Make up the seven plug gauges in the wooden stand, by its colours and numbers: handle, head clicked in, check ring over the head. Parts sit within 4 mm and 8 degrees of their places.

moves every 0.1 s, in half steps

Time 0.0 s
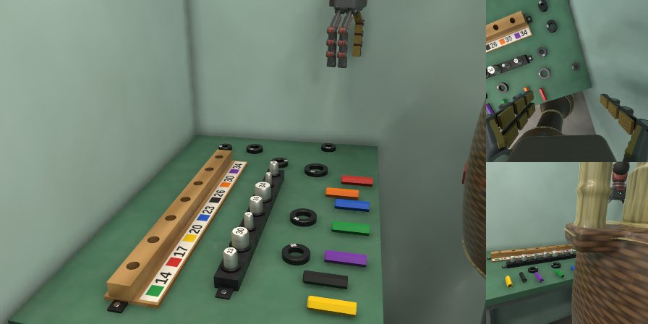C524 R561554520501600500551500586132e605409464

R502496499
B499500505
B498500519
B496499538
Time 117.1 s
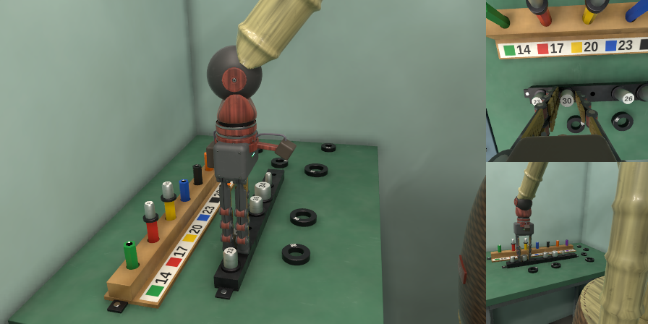C524 R496605414500600500525500597032e571462416

hold
hold
hold
hold
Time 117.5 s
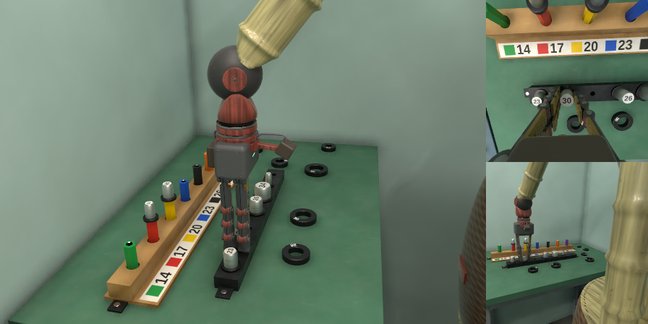C524 R496605414500600500525500597029e571462416

R501474502
R501452506
R497436523
R493440545
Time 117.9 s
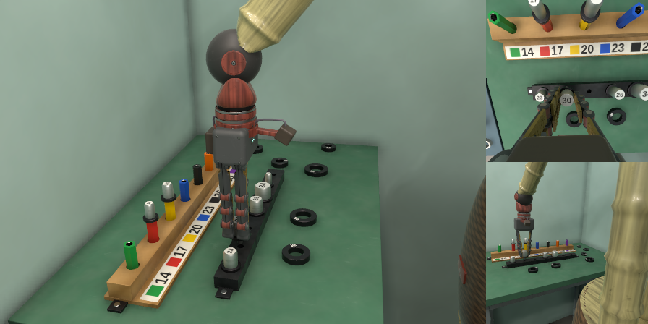C524 R495598415500600500525500597029e575459417

R482450574
R478464595
R475472606
R475472606503500501500
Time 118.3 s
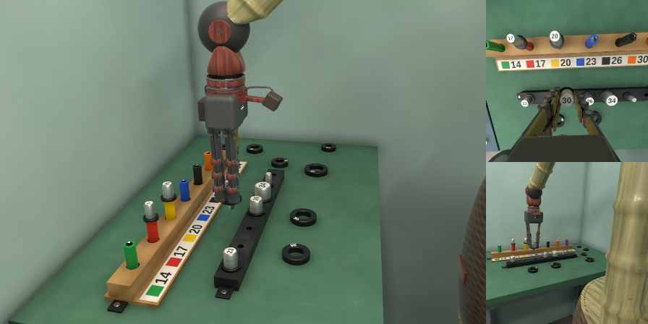C524 R491591433500600499525501597028e575458426

R475470606
R478474607
R478474607
R477474605
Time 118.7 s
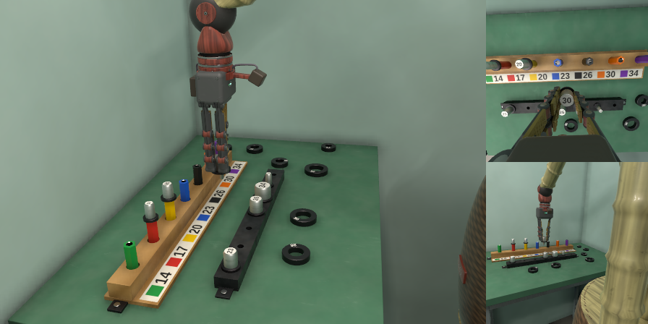C524 R485586455500600499525501597028e573461435

R475472606
R475474606
R475474606
R477478601
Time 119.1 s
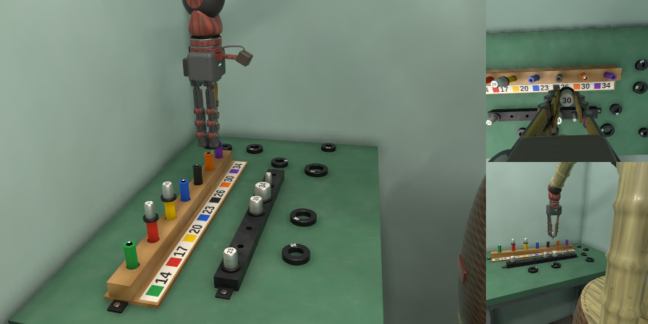C524 R480581477500600499525501597028e569466445

R484494581
R489508554
R496512525
R499506507
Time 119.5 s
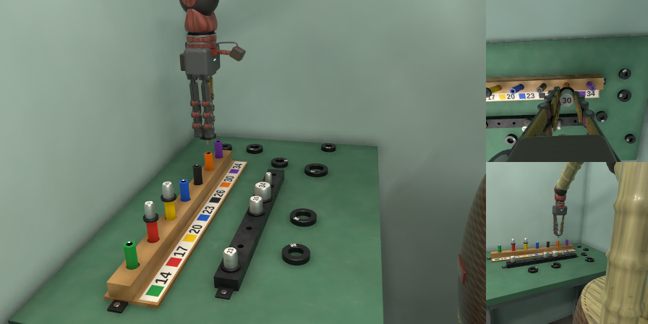C524 R476582490500600499525501597028e566472452

R502500496
R502498496
hold
hold
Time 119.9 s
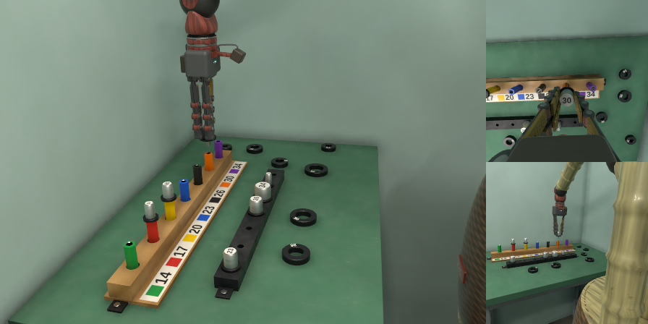C524 R477583490500600500525500597028e566472452

hold
hold
R502494496
hold
hold
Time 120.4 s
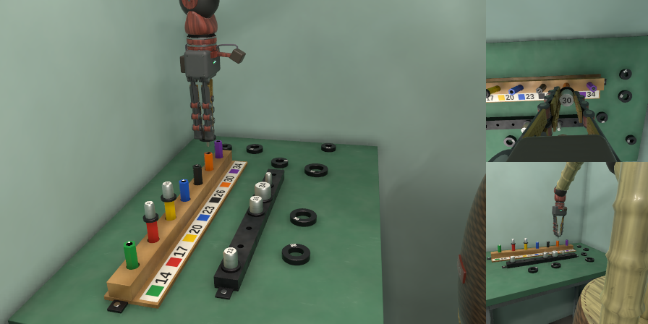C524 R476583489500600500525500597028e566472452

R502496499
hold
R502498499
R501508497
R502520495501500502500
R502524496
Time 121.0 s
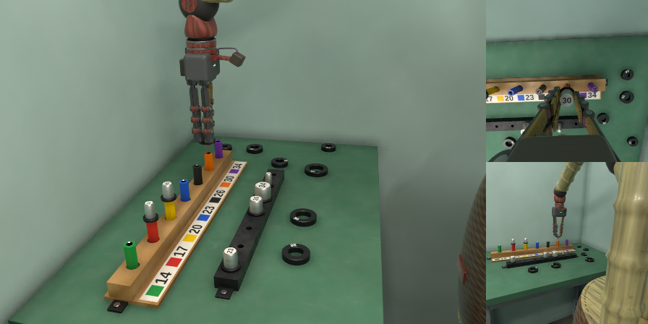C524 R476585489499600500525500597028e565473452

R503522498
R503522501
R503526501
R502530499
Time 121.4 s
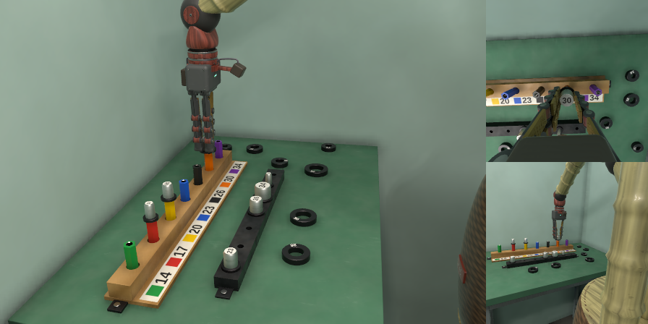C524 R476591489499600500525500597028e564474452

R502532499
R503528498
R504524500
R504516500
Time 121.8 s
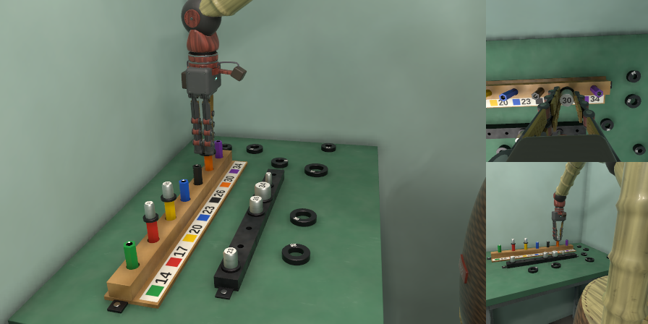C524 R476592489498600501525500597028e563476452

R504506500
R503496498
R503490498
R506492499
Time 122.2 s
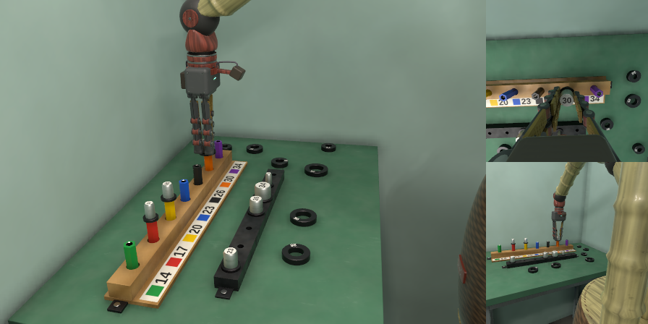C524 R476592489499600500525500597028e564475452

R506498499
hold
hold
R502498499
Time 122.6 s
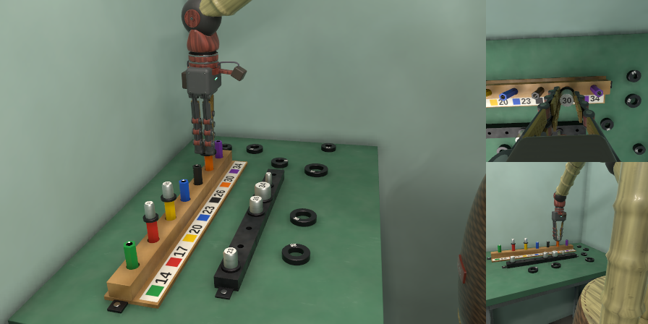C524 R476592489498600500525500597028e564474452

hold
R502500499500500500510
R502500499500500500509
hold
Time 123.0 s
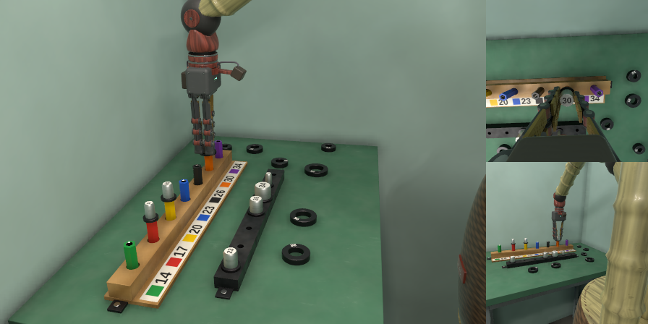C524 R476592489499600501525500597028e564475452

hold
hold
hold
hold
hold
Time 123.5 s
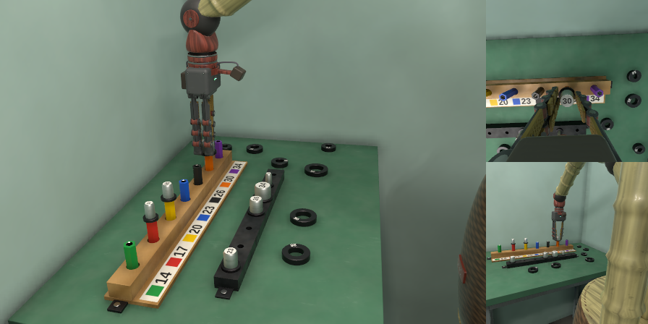C524 R476592489499600500525500597037e564475452

R510468497
R520444491498500501490
R551450476
R582486463500500500500
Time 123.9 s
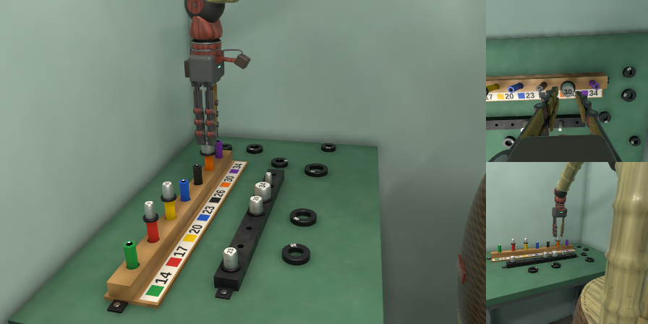C524 R480585487498600500525501597037e569468450

R598514454
R597520452
R595526453498500497500
R589530459
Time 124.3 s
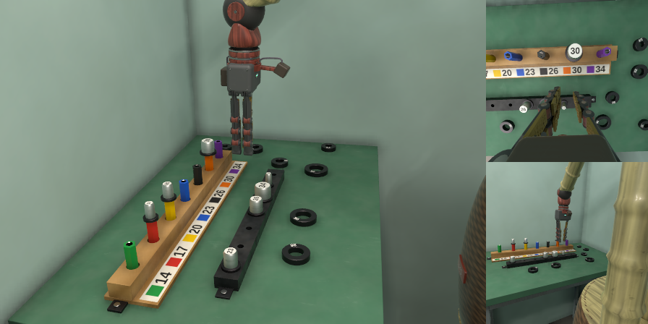C524 R500589477498600500525500597028e581458444

R569534468
R545532479
R522522490
hold
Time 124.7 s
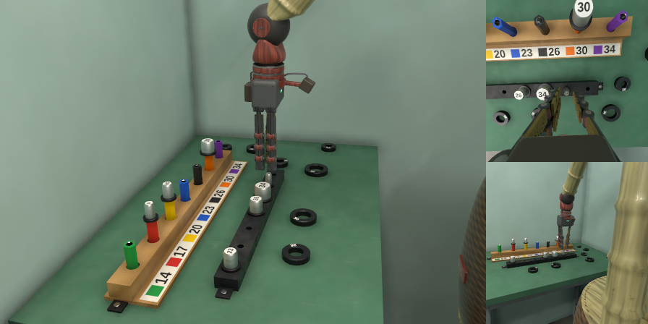C524 R511596472499600500525500597028e584457443

hold
hold
hold
R503518501502500499500
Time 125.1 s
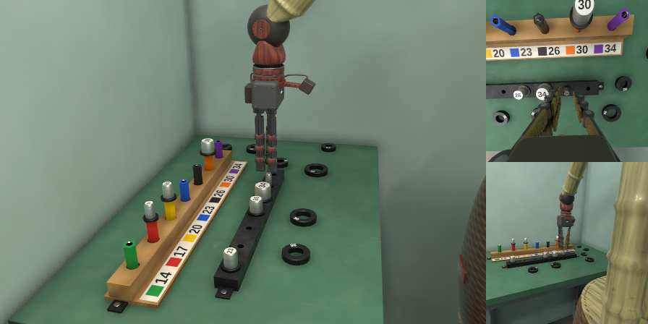C524 R511596472500600500525500597028e584457443

R502538499502500499473
R503548498
R500538500
R503522501
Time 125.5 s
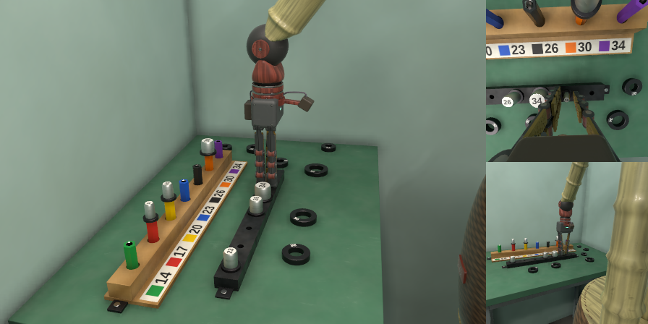C524 R511605472501600500525500597025e579461444

hold
hold
hold
hold
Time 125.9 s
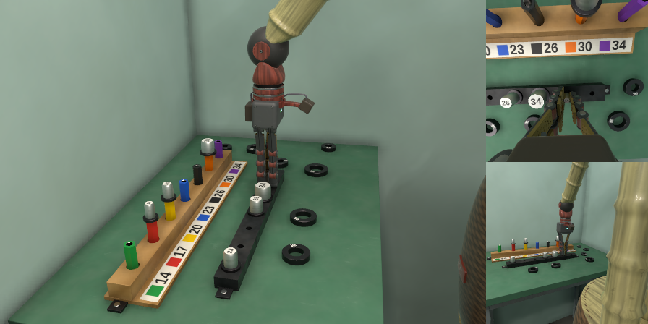C524 R511606472500600500525500597012e579461444

R502496499
hold
hold
R502474499
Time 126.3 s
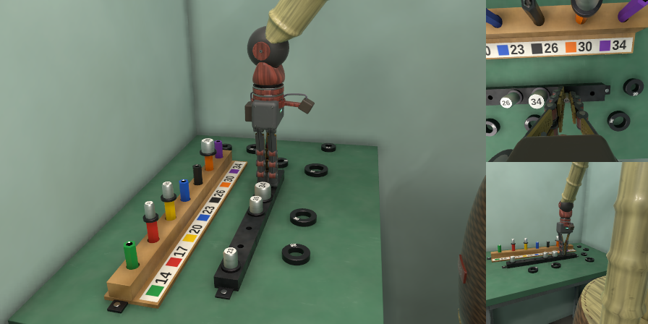C524 R511605472500600500525500597011e579461444

R501452497
R494434490
R484434477
R462442453
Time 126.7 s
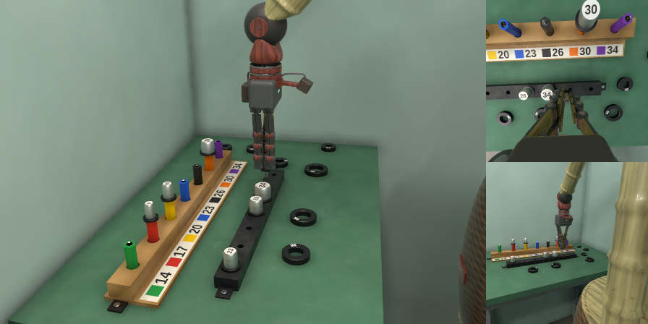C524 R508593469500600501525499597011e583456441

R447456431
R438472418
R437478416
R438482415
